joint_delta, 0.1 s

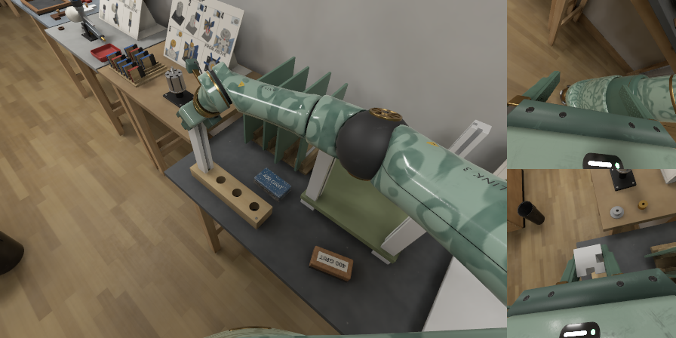R joints 74 -8 -82 45 -131 52 -3, 617 137 1036, 45 46 -76, 71 -70 0, 36. L joints -44 34 0 76 -58 51 -120, 110 351 746, 54 -58 -62, -41 -82 40, 110. Torso joints 446. Base. Head -2 52. Camera 109 -3 1476, 61 -3 -79, -4 -100 0

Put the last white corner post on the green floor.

R506502499506498506503490 L500500500500500500500500 B500500500
